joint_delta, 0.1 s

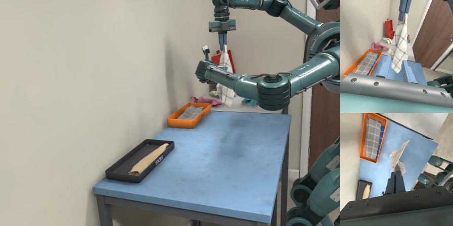R joints 126 12 -109 66 -53 97 105, 504 -59 357, -1 -1 -100, -83 -56 2, 2. L joints 67 56 -64 98 144 -52 -70, 489 108 269, 7 -97 -23, -100 -7 -2, 30. Torso joints 372. Base. Camera 124 1398 499, 40 -87 -28, -92 -40 -7

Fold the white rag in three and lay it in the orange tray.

R491509517508485504407498 L521491496480492468511500 B500500500
